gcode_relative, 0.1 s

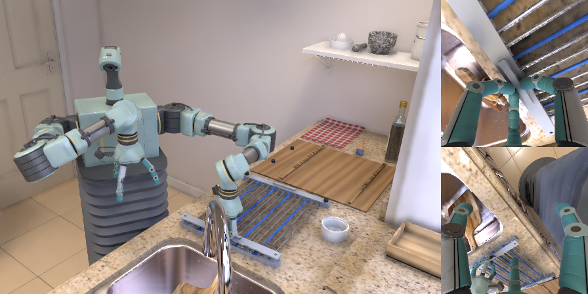R 335 -19 442, 0 0 -100, -80 60 0, 142, tips 0 -82 147, 71 41 147, -71 41 147. L 503 245 293, -3 0 -100, -53 84 1, 7, tips 0 18 133, 4 -6 131, -9 -6 130. Base. Camera 1530 -233 1128, -83 36 -42, 39 92 2

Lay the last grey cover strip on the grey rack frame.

T2 G91 G1 X0.0 Y0.0 Z0.0 A0.0 B0.0 C0.0 S0.0
